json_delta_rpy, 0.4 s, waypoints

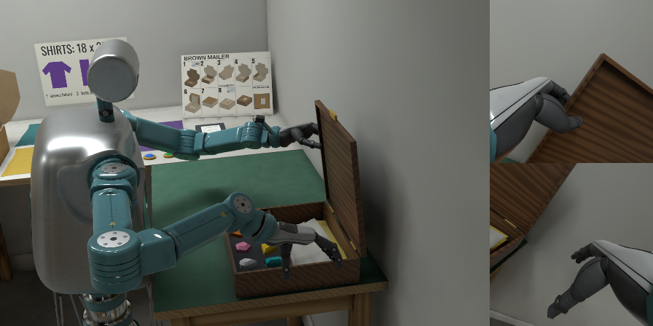R 466 -450 162, 30 -8 -95, 91 -26 31, 96, tips 15 -12 123, 21 105 125, 4 106 126. L 663 -37 271, 35 -93 -14, -93 -32 -20, 17, tips 15 -32 124, 21 -64 125, 4 -64 125. Base. Camera 73 -1451 899, 22 88 -41, 96 -27 -5

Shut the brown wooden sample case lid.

{"right": {"position": {"x": -0.1, "y": 0.1, "z": 0.1}, "thumb": {"thumb_x": 0.1, "thumb_y": 0.6, "thumb_z": 0.1}, "index": {"index_x": -0.1, "index_y": 0.6, "index_z": 0.0}, "middle": {"middle_x": 0.1, "middle_y": 0.2, "middle_z": 0.0}}, "left": {"position": {"x": -30.5, "y": 6.0, "z": 4.4}, "rotation": {"roll": 2.0, "pitch": -6.8, "yaw": -4.7}, "grip": 0.22, "thumb": {"thumb_x": -0.7, "thumb_y": 2.5, "thumb_z": 0.1}, "index": {"index_x": 0.0, "index_y": -1.1, "index_z": -0.5}, "middle": {"middle_x": 0.0, "middle_y": -0.7, "middle_z": 0.1}}}
